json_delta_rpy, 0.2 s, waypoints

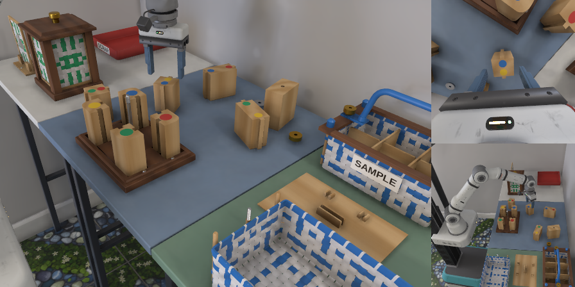R 617 257 110, 0 0 -100, -60 80 0, 71. Base. Camera 165 -538 517, 50 65 -57, 80 -60 2

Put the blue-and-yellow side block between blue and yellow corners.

{"arm": {"position": {"x": -0.9, "y": -0.2, "z": 1.2}, "rotation": {"roll": 0.2, "pitch": -0.2, "yaw": 0.1}}, "base": {"forward": 0.1, "left": 0.0, "turn_left": 0.0}}
